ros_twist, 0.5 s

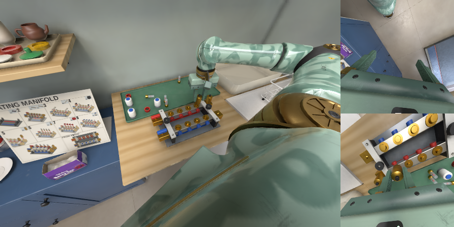R 323 -426 1039, -2 0 -100, 55 84 -1, 29. L 204 463 1123, 0 1 -100, -50 87 0, 110. Base. Head -42 50. Camera 109 -52 1411, 48 -43 -77, -67 -74 0

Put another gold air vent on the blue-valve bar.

right_twist: {linear: {x: -0.169, y: -0.089, z: -0.014}, angular: {x: 0.01, y: 0.00, z: 0.27}}
right_gripper: {position: 0.024}
left_twist: {linear: {x: 0.000, y: 0.000, z: 0.000}, angular: {x: 0.00, y: 0.00, z: 0.00}}
left_gripper: {position: 0.110}
cmd_vel: {linear: {x: 0.000, y: 0.000}, angular: {z: 0.000}}
head: {pan: 0.00, tilt: 0.00}
